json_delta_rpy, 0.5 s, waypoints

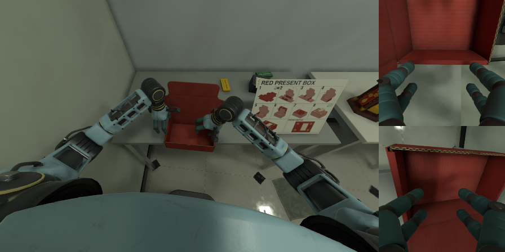R 444 -15 897, 14 34 -93, -14 94 32, 50, tips 19 -34 131, 19 32 131, -19 32 131, -19 -32 131. L 452 188 894, 0 0 -100, -100 -4 0, 80, tips 19 48 131, 19 -48 131, -19 -48 131, -19 48 131. Base. Head 8 58. Camera 122 10 1432, 52 7 -85, 14 -99 0

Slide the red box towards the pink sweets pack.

{"right": {"position": {"x": 0.9, "y": -37.8, "z": -1.2}, "rotation": {"roll": -11.3, "pitch": -3.9, "yaw": -3.9}, "grip": 0.32, "thumb": {"thumb_x": 0.0, "thumb_y": 6.4, "thumb_z": -0.1}, "index": {"index_x": 0.0, "index_y": -3.9, "index_z": 0.0}, "middle": {"middle_x": 0.0, "middle_y": -3.9, "middle_z": 0.0}, "ring": {"ring_x": 0.0, "ring_y": 4.0, "ring_z": 0.0}}, "left": {"position": {"x": -0.1, "y": 0.0, "z": -0.3}, "thumb": {"thumb_x": 0.0, "thumb_y": 0.2, "thumb_z": 0.0}, "index": {"index_x": 0.0, "index_y": -0.4, "index_z": 0.0}, "middle": {"middle_x": 0.0, "middle_y": 0.3, "middle_z": -0.6}, "ring": {"ring_x": 0.0, "ring_y": 0.1, "ring_z": 0.5}}}
